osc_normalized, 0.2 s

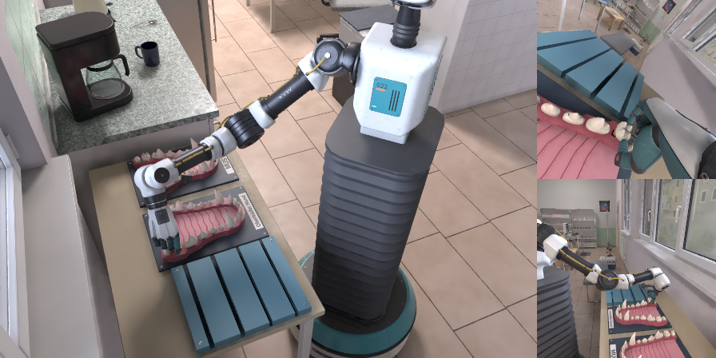R 511 -465 26, 4 5 -100, 67 74 6, 17, tips 17 25 107, 18 68 108, 7 45 64, -10 42 58, -22 41 52. Base. Camera 1180 159 1145, -65 -31 -69, -42 91 0

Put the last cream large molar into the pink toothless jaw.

[0.000, -0.001, -0.033, 0.001, 0.001, -0.007, 0.96, 0.000, 0.000, 0.000, 0.000, 0.000, 0.000, 0.000, 0.000, 0.000, 0.000, 0.000, 0.000, 0.000, 0.000, 0.000, 0.000, 0.000, 0.000]
